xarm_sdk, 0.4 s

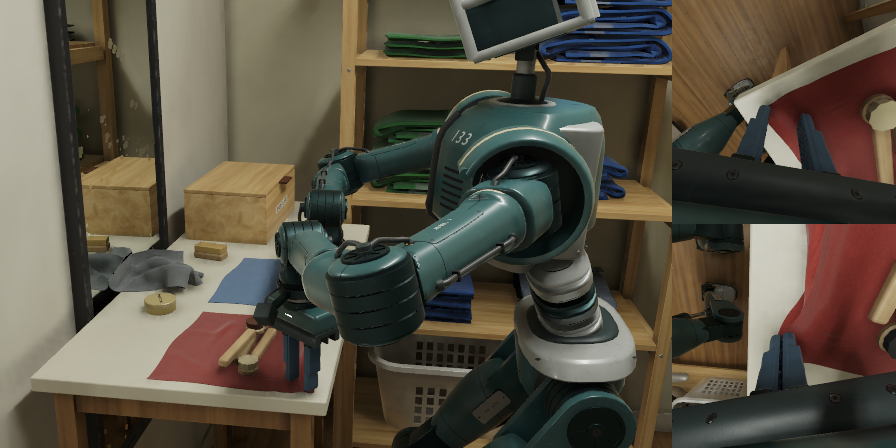R 334 17 14, 1 -1 -100, 94 35 1, 1. L 339 213 18, -1 0 -100, 78 -63 -1, 30. Base. Camera 191 1116 542, 11 -95 -30, -99 -12 2
right.set_servo_cartesian([334.2, 16.9, 13.7, 179.5, 0.5, 110.5])
right.set_gripper_position(9)
left.set_servo_cartesian([338.7, 213.0, 17.9, -179.6, 0.3, 51.1])
left.set_gripper_position(235)
base.move(0.0, 0.0, 0.0)

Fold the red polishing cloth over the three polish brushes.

right.set_servo_cartesian([334.1, 16.7, 10.8, 179.7, 0.5, 110.5])
right.set_gripper_position(0)
left.set_servo_cartesian([339.1, 212.3, 13.2, -179.7, 0.3, 51.1])
